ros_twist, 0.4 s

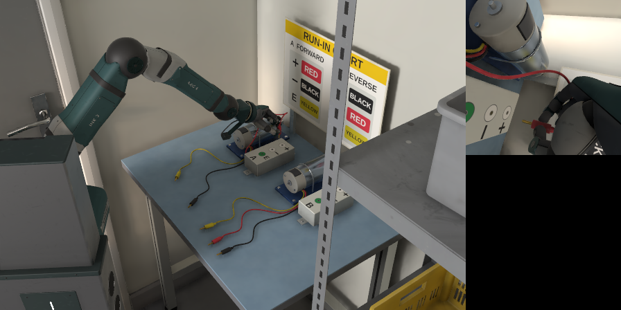R 403 -606 110, -18 -76 -62, 98 -21 -2, 0, tips 18 34 107, 18 54 110, 6 45 63. Base. Camera -992 -444 1074, 80 0 -60, -3 -100 -3

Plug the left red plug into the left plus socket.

twist: {linear: {x: 0.006, y: -0.013, z: -0.009}, angular: {x: -0.03, y: -0.05, z: -0.02}}
gripper: {position: 0.001}
thumb: {thumb_x: -0.001, thumb_y: -0.008, thumb_z: 0.005}
index: {index_x: -0.002, index_y: 0.006, index_z: 0.006}
middle: {middle_x: 0.000, middle_y: 0.000, middle_z: 0.000}
cmd_vel: {linear: {x: 0.000, y: 0.000}, angular: {z: 0.000}}
